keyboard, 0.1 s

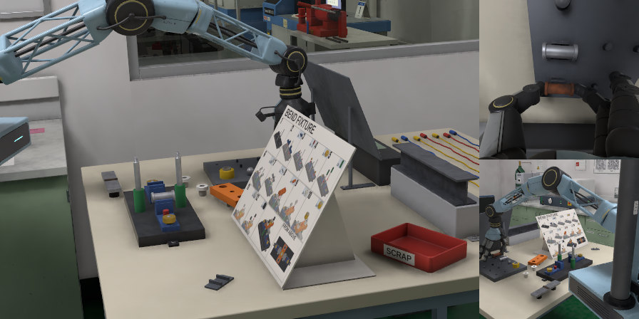R 132 588 2043, 6 100 1, -21 0 98, 49, tips 0 -37 176, 30 99 175, 0 35 178, -30 99 175. Base. Camera 642, -1 27 96, 100 4 0

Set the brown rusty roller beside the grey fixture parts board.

> a1 w1
